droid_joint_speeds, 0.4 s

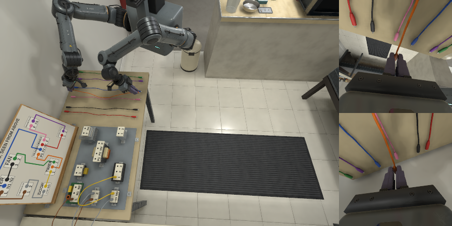R joints 125 27 -133 93 -77 5 -138, 584 -322 88, 24 -41 -88, 95 28 13, 10. L joints 133 -11 -133 92 -74 56 -70, 416 72 97, -24 42 -88, -85 -53 -2, 10. Torso joints 290. Base. Camera 837 544 986, -39 -21 -90, -46 89 -1

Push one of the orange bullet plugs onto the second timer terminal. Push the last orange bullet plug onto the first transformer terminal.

[0.04, 0.06, 0.15, -0.11, 0.11, 0.08, 0.42, 1.00, 0.09, 0.40, 0.05, 0.02, 0.02, -0.08, 0.21, 1.00, 0.003, 0.000, 0.000, 0.000]
